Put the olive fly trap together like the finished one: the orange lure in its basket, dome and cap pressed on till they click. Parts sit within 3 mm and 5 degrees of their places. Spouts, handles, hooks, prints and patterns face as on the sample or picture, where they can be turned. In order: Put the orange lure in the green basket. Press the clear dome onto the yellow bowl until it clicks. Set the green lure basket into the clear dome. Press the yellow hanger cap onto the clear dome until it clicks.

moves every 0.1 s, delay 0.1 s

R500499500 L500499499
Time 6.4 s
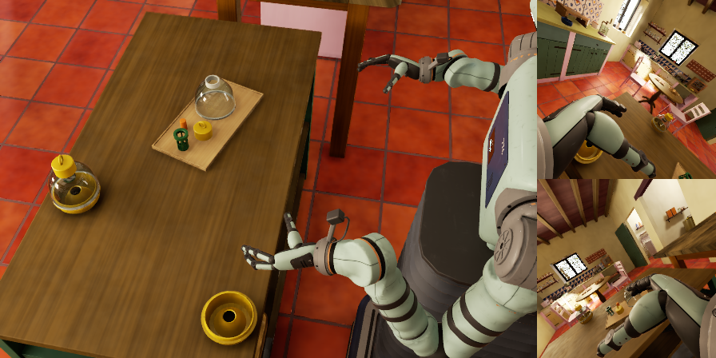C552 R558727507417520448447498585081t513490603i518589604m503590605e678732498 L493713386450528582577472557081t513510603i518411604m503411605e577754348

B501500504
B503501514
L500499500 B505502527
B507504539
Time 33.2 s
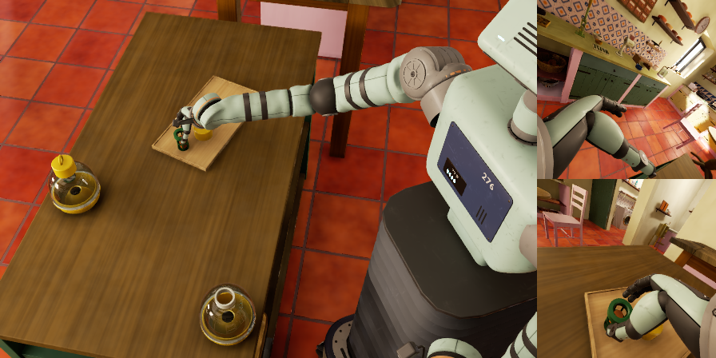C552 R433778508462592490475500597054t512507605i518572605m504573605e530730494 L514713313413528539532472591081t513510603i518411604m503411605e604753328

Rt500502500i500497500m500497500
Rt500509500i500491500m500492500
R501499499t500511500i500488500m500488501
Rt500510500i500488500m500488500
R501497499t500510500i500494500m500490500
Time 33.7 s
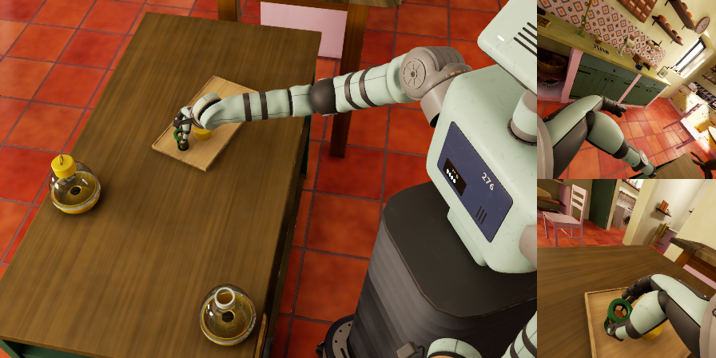C552 R433778508462592490475500597038t512514605i518564606m504565606e530730493 L514713313413528539532472591081t513510603i518411604m503411605e604753328

R503490495t501500500i500499500m500500499
R505483489t501507498i500496499m500500499
R507480479500498500500t501513497i500492498m500498498e506503502
R510479468500495500500t501517496i499489497m500495498
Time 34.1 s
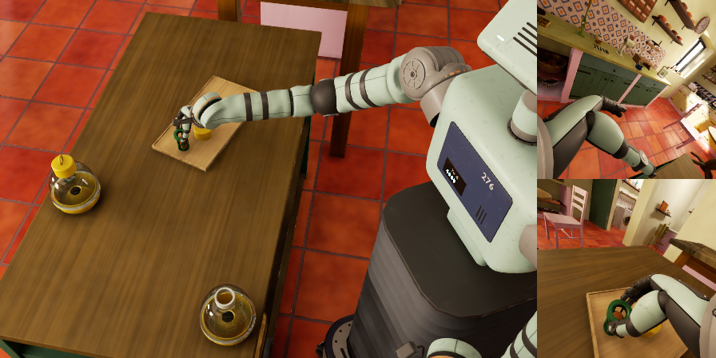C552 R434773504462592490474500597036t513514605i518562606m504563605e532731494 L514713313413528539532472591081t513510603i518411604m503411605e604753328

R512478461500493500500m500495499
R513479456500492500500t501517496i499488497m500494499
R514481454500492500500t501516497
R515482453499493499500e503510487
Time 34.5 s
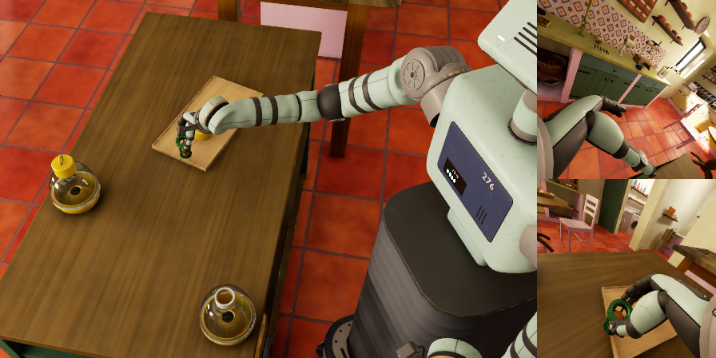C552 R439765487463592487464499593034t512515604i518562605m503562605e535736490 L514713313413528539532472591081t513510603i518411604m503411605e604753328

R515483453499493499500e501508485
R514484453500492500500e500509482
R514484453500492500500e500509479
R514485452500492500500e499508477
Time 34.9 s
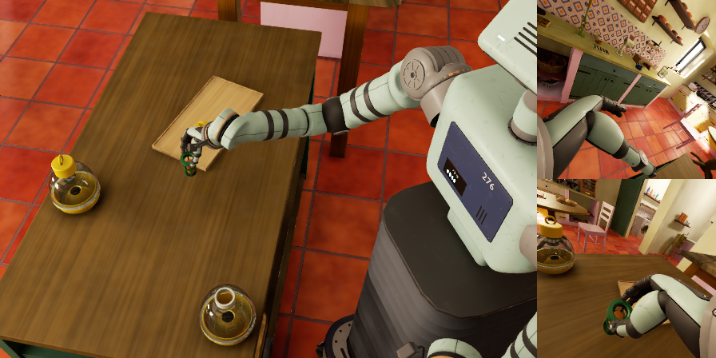C552 R445758466465592482454500589034t512515604i518561605m503561605e536740483 L514713313413528539532472591081t513510603i518411604m503411605e604753328

R514486452500493500500e498507476
R514487453500493500500e498507474
R514487453499492500500e498506473
R515487453499492499500e498504473
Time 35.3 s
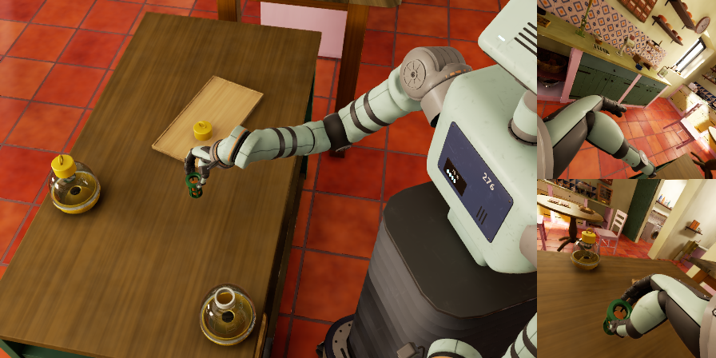C552 R451752444467592479444499583034t512515604i518561605m503561605e535743471 L514714313413528539532472591081t513510603i518411604m503411605e604753328

R515488453500492499500e497502472
R514489453500493500500e498501471
R514488453500493500500e498500470
R515489453500492500500e498499471
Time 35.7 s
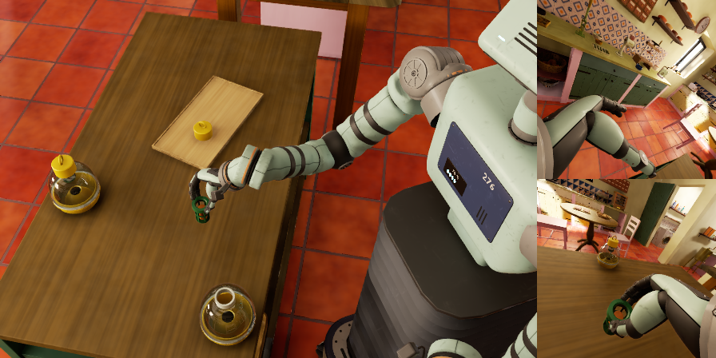C552 R457748423470592475435500576034t512515604i518561605m503561605e534744458 L514713313413528539532472591081t513510603i518411604m503411605e604753328

R515490453499492500500e498498471
R514490452499492500500e498496471
R514491453500493500500e498494471
R515491453500493500500e499493472
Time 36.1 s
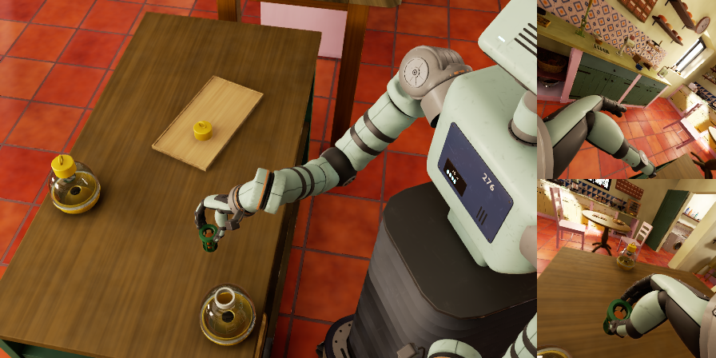C552 R463744402474592472427500568034t512515604i518561605m503561605e534742445 L514713313413528539532472591081t513510603i518411604m503411605e604753328

R514492455500493500500e499492474
R513494457499493500500e498492477
R512498464499494500500e499493482
R509500473499496500500e499495486
